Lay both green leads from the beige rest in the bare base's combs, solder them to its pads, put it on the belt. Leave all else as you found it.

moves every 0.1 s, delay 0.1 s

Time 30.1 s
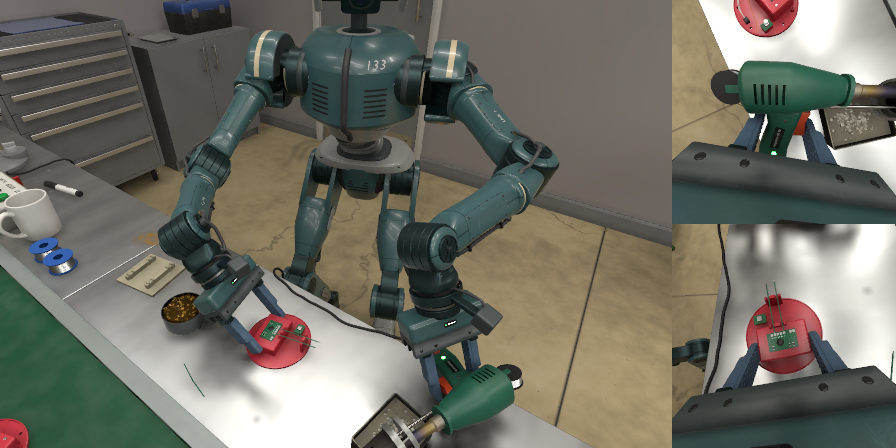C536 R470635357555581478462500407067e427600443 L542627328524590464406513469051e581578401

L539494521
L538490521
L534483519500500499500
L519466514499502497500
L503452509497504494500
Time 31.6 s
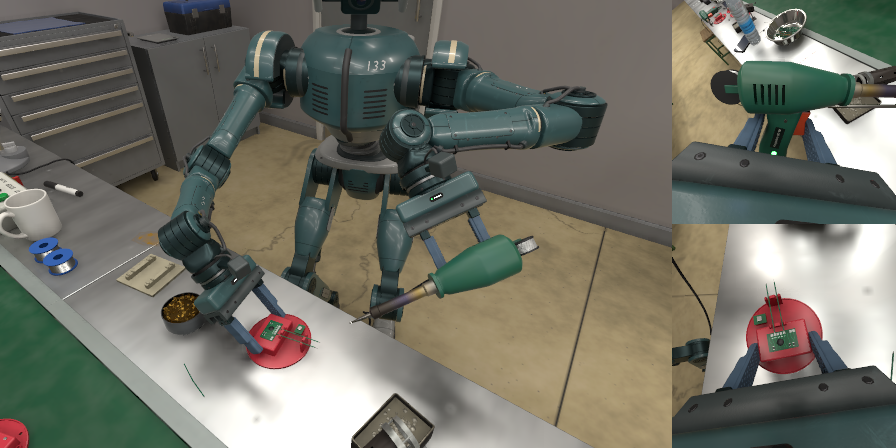C536 R470635357555581478462500407067e427600443 L544588345541561432413548491051e595557404

L476485508492510486500e478470498
L476486508491510486500e477468500
L476487508491511486500e476468502
L476489508491511486500e474471503
L476493508492511486500e474482501
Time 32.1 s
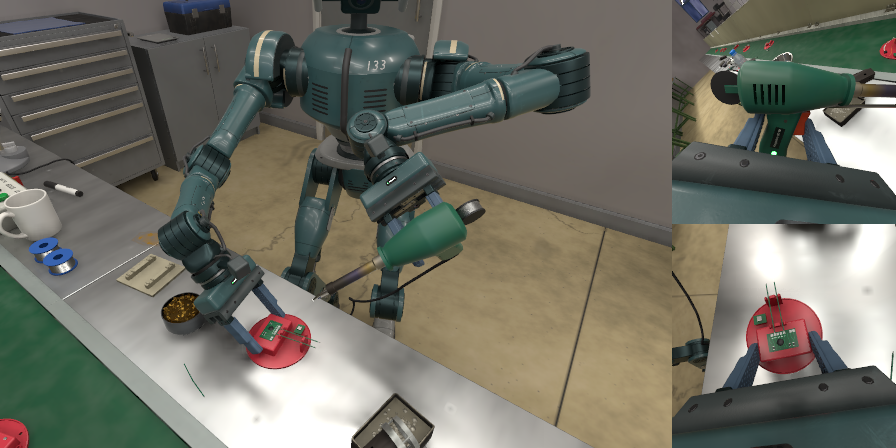C536 R470635357554581478462500407067e427600443 L531581349539538416427568498051e584541403

L476498509492510486500e475491499
L476503509491510486500e474497498
L475506509491511486500
L475510509491511486500e471501498
L475512509492510487500e465495501
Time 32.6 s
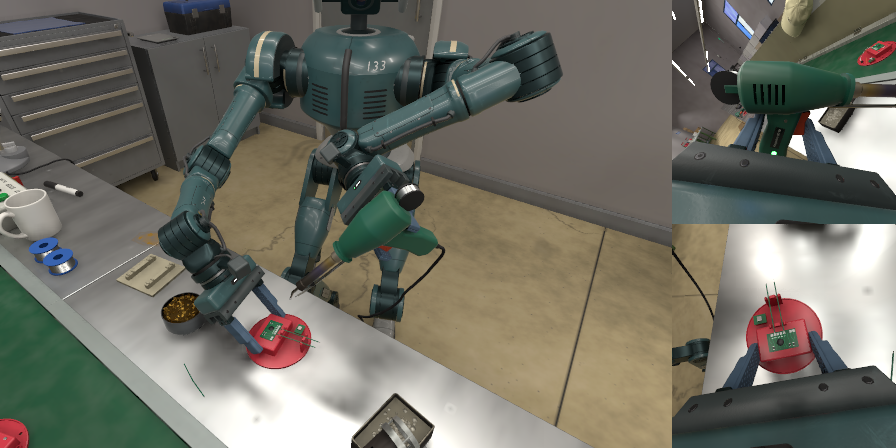C536 R470635357555581478462500407067e427600443 L518582354528515405447584498051e570536403

L477513508493509488500e466497502
L480512506494508490500e473504501
L484516503496505493500e479511499
L486518501498502497500e481514498
L489517499499501499500
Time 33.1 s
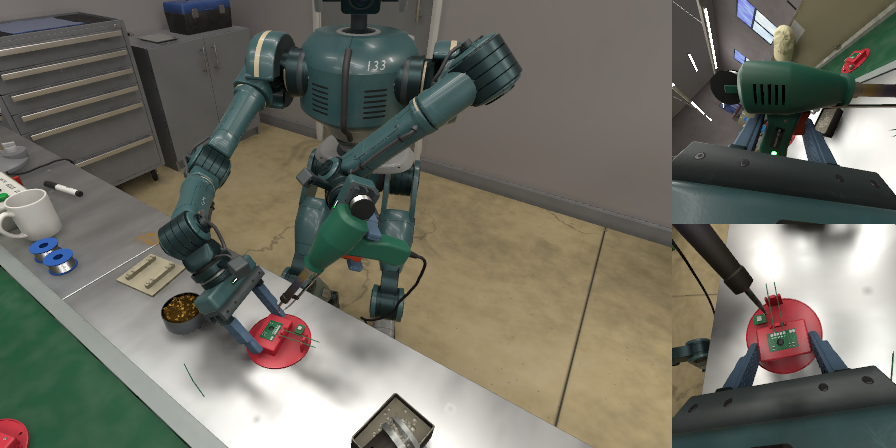C536 R470635357555581478462500407067e427600443 L508590357517501401462592494051e555537403

L493513499
L496507499
L499502500
hold
hold
